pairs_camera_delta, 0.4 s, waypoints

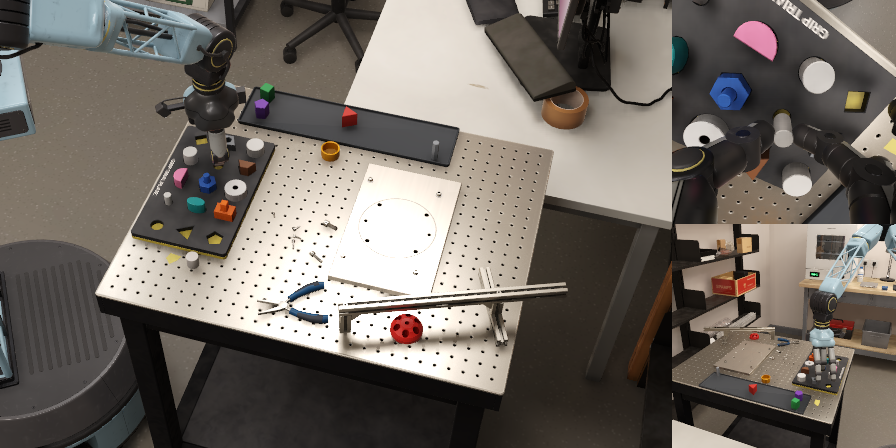R -234 -146 2005, -2 61 79, -24 -77 59, 13, tips 0 -20 175, 30 98 176, 0 16 177, -30 94 176. Base. Camera 2383, 1 -64 -76

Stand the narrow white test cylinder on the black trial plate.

position x=-1 y=+4 z=+5 grip=-13 thumb thumb_x=+0 thumb_y=+7 thumb_z=-2 index index_x=+0 index_y=+0 index_z=+0 middle middle_x=+0 middle_y=-10 middle_z=-4 ring ring_x=+0 ring_y=+0 ring_z=+0 | base forward=+0 left=+0 turn_left=+0.0
